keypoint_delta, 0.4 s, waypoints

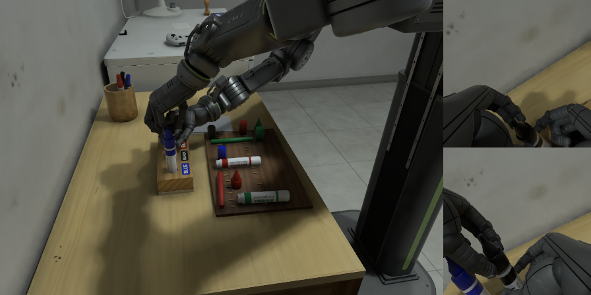R -114 366 603, -21 33 -92, -97 -1 22, 11, tips 12 23 105, 13 57 105, 5 36 62, -8 34 55, -18 33 50. L -114 324 594, -4 99 14, 97 0 25, 27, tips 13 -20 104, 20 -59 106, 5 -59 105, -8 -34 55, -18 -33 50. Base. Camera 1195, -1 54 84, 100 1 0

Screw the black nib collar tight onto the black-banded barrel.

R500500500489501502511501497t501509498i501491498m500500499r500500500l500500500 L500500500500500500500500500t500500500i500500500m500500499r500500499l500500499 B500500500
